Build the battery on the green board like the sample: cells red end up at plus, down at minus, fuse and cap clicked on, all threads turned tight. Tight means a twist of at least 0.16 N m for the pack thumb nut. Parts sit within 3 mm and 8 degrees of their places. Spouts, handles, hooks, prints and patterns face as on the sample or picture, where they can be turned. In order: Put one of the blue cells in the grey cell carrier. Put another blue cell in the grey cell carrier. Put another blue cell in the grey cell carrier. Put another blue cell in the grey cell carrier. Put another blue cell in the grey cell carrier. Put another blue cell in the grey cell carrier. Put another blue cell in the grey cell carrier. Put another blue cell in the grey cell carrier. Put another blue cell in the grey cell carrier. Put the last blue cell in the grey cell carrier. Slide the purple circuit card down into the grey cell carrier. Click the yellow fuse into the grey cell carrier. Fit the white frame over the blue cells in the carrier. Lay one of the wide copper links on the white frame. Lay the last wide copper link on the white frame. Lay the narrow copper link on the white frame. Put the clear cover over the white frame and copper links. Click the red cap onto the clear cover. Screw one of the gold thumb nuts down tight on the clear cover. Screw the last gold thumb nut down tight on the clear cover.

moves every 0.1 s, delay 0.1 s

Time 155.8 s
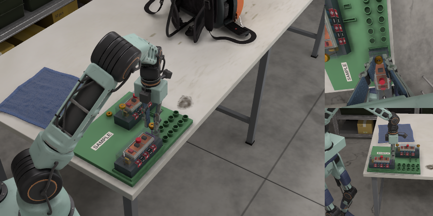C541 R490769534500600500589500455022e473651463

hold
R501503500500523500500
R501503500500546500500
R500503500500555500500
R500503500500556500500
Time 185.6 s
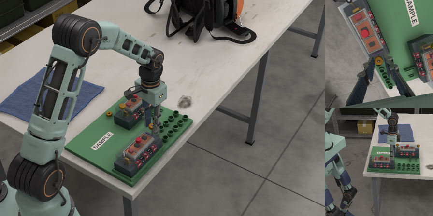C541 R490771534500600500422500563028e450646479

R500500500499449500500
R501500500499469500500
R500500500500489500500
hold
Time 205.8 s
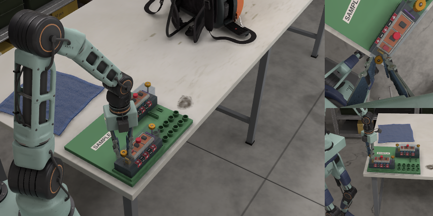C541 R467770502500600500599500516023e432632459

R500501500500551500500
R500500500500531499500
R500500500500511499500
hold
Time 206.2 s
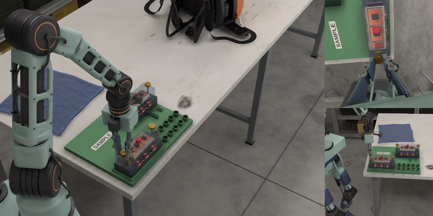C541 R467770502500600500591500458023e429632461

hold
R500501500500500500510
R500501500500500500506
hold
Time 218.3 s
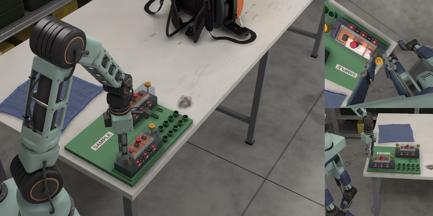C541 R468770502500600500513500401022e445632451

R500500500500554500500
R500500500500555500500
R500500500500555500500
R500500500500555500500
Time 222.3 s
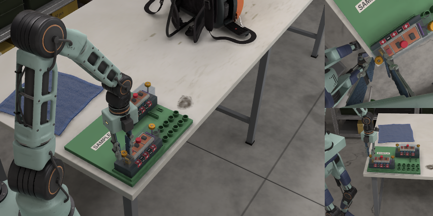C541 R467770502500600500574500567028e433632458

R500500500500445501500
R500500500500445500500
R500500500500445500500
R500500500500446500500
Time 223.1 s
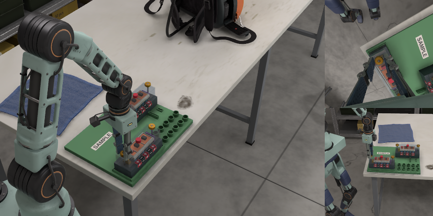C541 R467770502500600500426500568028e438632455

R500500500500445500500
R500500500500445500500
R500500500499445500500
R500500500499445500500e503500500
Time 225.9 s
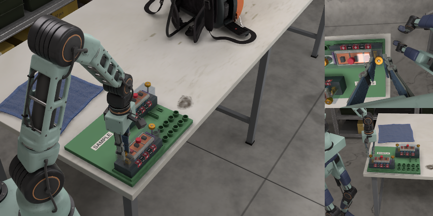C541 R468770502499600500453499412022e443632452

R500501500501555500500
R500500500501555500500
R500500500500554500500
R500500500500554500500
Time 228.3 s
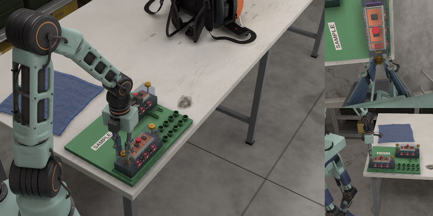C541 R467770502500600500590500457022e430633461

R500500499500500500510
R500500499500500500506
R500500500
hold
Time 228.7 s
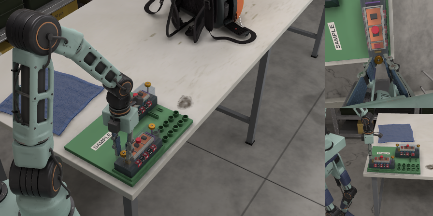C541 R468770501500600500590500457031e430633461

R500500501500487500500
R500500500500465500500
R500500500500450500500
R500500500500446500500
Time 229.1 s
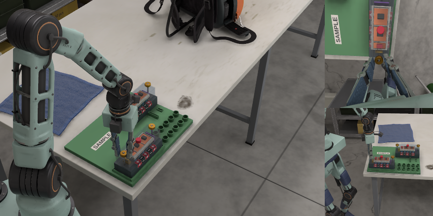C541 R467770502500600500598500480028e430632460

R500500500500458500500
R500500500500480500500
hold
hold
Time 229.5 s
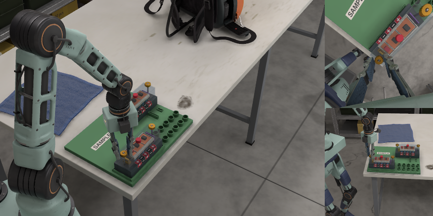C541 R467771502500600500593500537028e432632459

R500500500500500500488
hold
hold
hold
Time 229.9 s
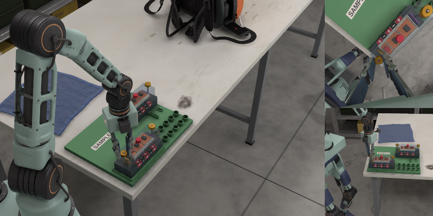C541 R467771502500600500593500538023e432632459

hold
hold
R500500500500505500490
R500500500500513500500
R500500500500517500500
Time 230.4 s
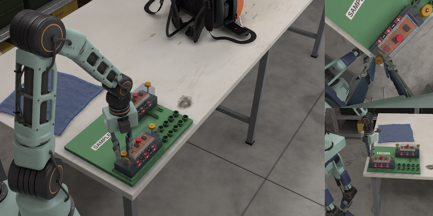C541 R467771502500600500594500535023e432632459

R500500500500515500500
R500500500500510500500
hold
hold
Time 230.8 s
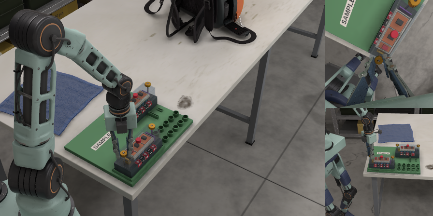C541 R467771502500600500599500515022e432632460

R500500500500509500500
R500500500500517500500
R500500500500516500500
R500500500500512500500
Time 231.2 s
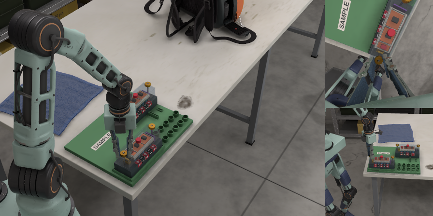C541 R467771502500600500600500501022e431632460

R500500500500507500500
hold
hold
R500500500500508500500e495501503
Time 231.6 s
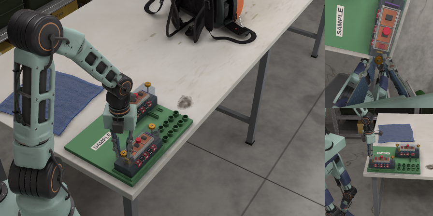C541 R467771502500600500599500489022e431632460

R500500500500516500500
R500500500500517500500
R500500500500513500500
R500500500500507500500
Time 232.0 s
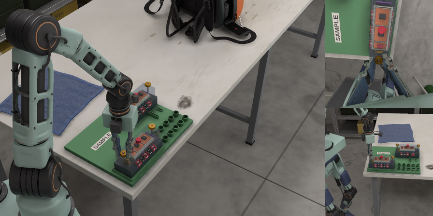C541 R467771502500600500596500472022e429633461

hold
hold
R500500500500500500510
R500500500500500500506
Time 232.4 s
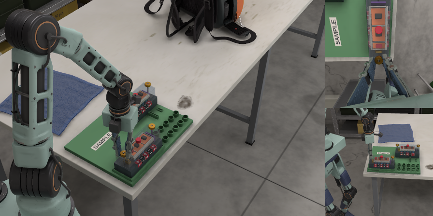C541 R467771502500600500594500466022e429633462

hold
hold
hold
hold
R500500500500477500500
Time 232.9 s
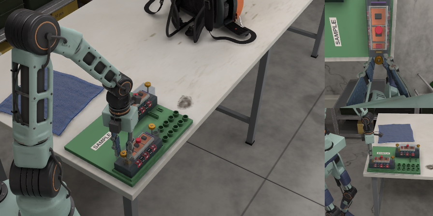C541 R467771502500600500594500466029e429633462

R500500500500454500500
R500500500500445500500
R500500500500445500500
R500500500500445500500
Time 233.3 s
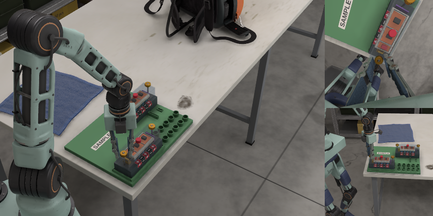C541 R467771502500600500598500520029e431632460

R500500500500445500500
R500500500499445500500
R500500500499445500500
R500500500500445501500
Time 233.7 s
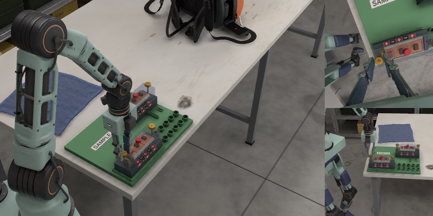C541 R467771502500600500551500586029e434632458

R500500500500446501500
R500500500500445500500
R500500500500445500500
R500500500500445500500
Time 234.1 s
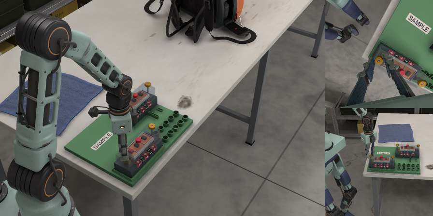C541 R467771502500600500471500596029e436632457

R501500500500446500500
R500500500499446500500
R500500500499445500500
R500500500500445500500
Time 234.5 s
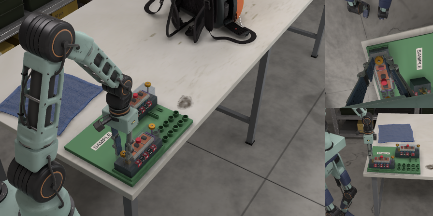C541 R467771502500600500410500543029e439632455

R500500500500445500500
R500500500500445500500
R500500500499445500500
R500500500499445500500
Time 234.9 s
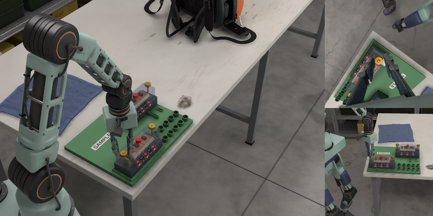C541 R467771502500600500407500462029e441632453

R500500500500445501500
R500500500500445501500
R500500500500445500500
R500500500500445500500
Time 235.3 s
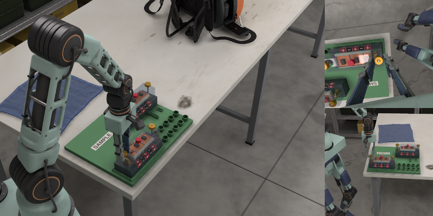C541 R467771502500600500466500406029e444632452

R500500500500445500500
R500500500500445500500
R500500500500449500500
R500500500500469500500e502500499
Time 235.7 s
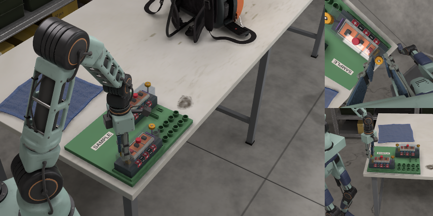C541 R467770502500600500547500412029e447633450

R500500500500488500500
hold
R500500500500501500488
hold
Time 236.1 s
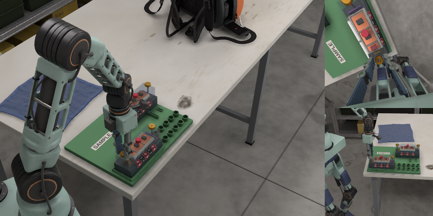C541 R467770502500600500570500429029e448633449

hold
hold
R500500500500503500500
R500500500500521500491
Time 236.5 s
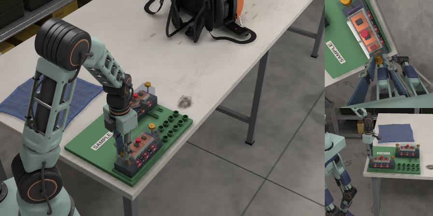C541 R467771502500600500569500428023e448633449

R500500500500541500500
R500500500500549500500
R500500500500550500500
R500500500500550500500
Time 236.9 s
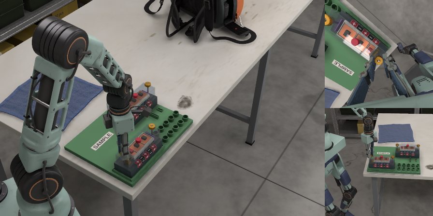C541 R467771502500600500525500403022e446633451

R500500500500551500500
R500500500500551500500
R500500500500551500500
R500500500500550499500
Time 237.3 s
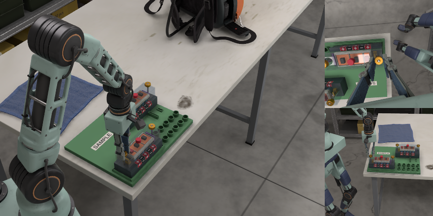C541 R467771502500600500451500413022e443632452

R500500500500550499500
R500500500500551500500
R500500500501551500500
R500500500500551499500
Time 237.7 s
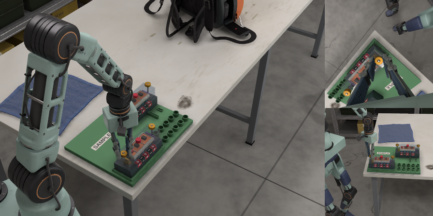C541 R467771502500600500404500471022e441632454

R500500500500550500500
R500500500500550500500
R500500500500551499500
R500500500500551499500
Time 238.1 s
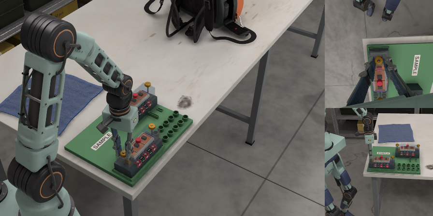C541 R467771502500600500411500546022e439632455

R500500500500551500500
R500500500500551500500
R500500500500551500500
R500500500500551499500
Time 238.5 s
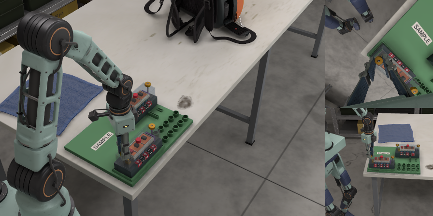C541 R467771502500600500468500595022e437632457

R500500500500551499500
R500500500501550500500
R500500500501550500500
R500500500500551499500
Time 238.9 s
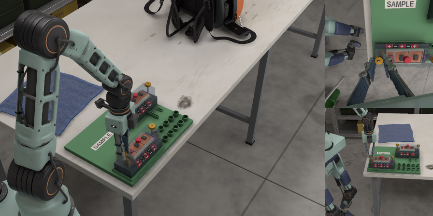C541 R467771502500600500543500590022e434632458

R500500500500549499500
R500500500500535500500
R500500500500520500500
R500499500500509500500
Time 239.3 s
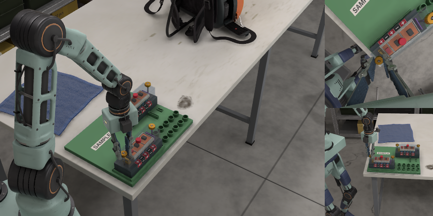C541 R467771502500600500589500545023e432632460

hold
hold
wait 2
R501499499
R501498499500501500500
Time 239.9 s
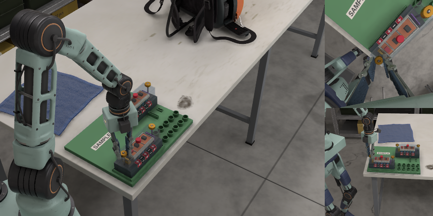C541 R467771502500600500592500538022e432632460

hold
hold
hold
R500499499500501499510
R500499499500501500509
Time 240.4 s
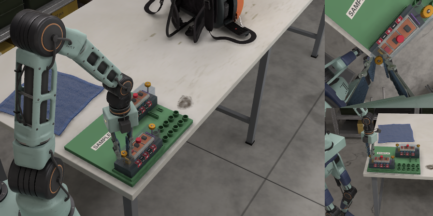C541 R468771502500600500592501538022e432632460

hold
hold
R500496500500498499500
R500487500500495499500
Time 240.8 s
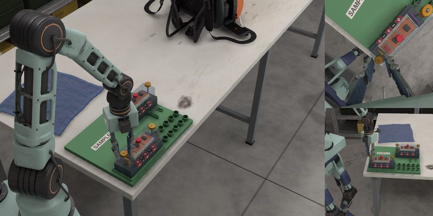C541 R468770501500600500593501538031e432632460

R499478500500491500500
R500472500500488500500
R500469500500486500500
R500469500500486500500
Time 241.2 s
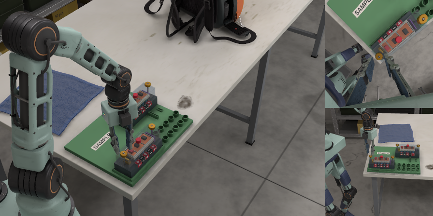C541 R467762501500600500587500549031e430630452

R501472500500487500500
R501477500499490501500
R500485500499493501500
hold
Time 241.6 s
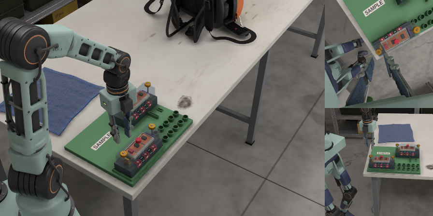C541 R468749501500600500576500565031e428628443

hold
hold
R500500500
hold
